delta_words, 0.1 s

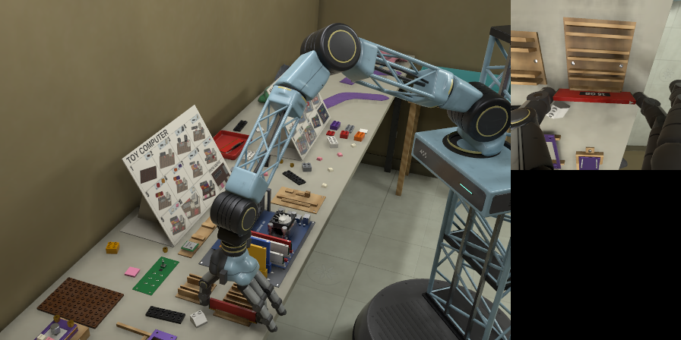R -41 991 1029, -1 100 -3, 92 0 -38, 128, tips 0 -79 177, 30 116 164, 0 73 179, -30 115 165. Camera 1015, 1 50 87, 100 -1 0

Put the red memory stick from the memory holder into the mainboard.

R left 1 up 4 close 15t500511501i500492505m500486501r500492505
